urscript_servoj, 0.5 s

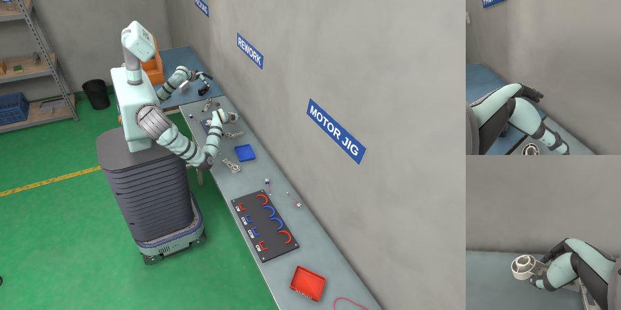R joints 37 15 -41 97 29 -68 110, 517 56 58, 12 72 -69, 97 -25 -8, 14, tips 13 22 105, 12 58 105, 5 38 53. L joints 8 20 10 131 32 -89 109, 492 329 161, 68 -40 -61, -51 -86 0, 81, tips 13 10 103, 18 -89 104, 3 -90 105. Torso joints 252. Base. Camera -24 -1186 1080, 29 65 -70, 91 -41 0
servoj([0.6372, 0.2622, -0.7220, 1.7007, 0.4984, -1.1861, 1.9139]) # right
rq_move(212) # right
set_thumb([0.013, 0.022, 0.105]) # right
set_index([0.012, 0.058, 0.105]) # right
set_middle([0.005, 0.038, 0.053]) # right
servoj([0.1441, 0.3489, 0.1758, 2.2821, 0.5541, -1.5510, 1.8962]) # left
rq_move(0) # left
set_thumb([0.013, 0.010, 0.103]) # left
set_index([0.018, -0.089, 0.104]) # left
set_middle([0.003, -0.090, 0.105]) # left
set_torso([0.252])
set_base([0.000, 0.000, 0.0000])

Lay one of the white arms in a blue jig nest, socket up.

servoj([0.3409, 0.3946, -0.4845, 2.0659, 0.5681, -1.5140, 2.1697]) # right
rq_move(255) # right
set_thumb([0.014, 0.035, 0.101]) # right
set_index([0.014, 0.044, 0.102]) # right
set_middle([0.005, 0.037, 0.053]) # right
servoj([0.1458, 0.3488, 0.1756, 2.2810, 0.5534, -1.5524, 1.8968]) # left
set_middle([0.003, -0.089, 0.105]) # left
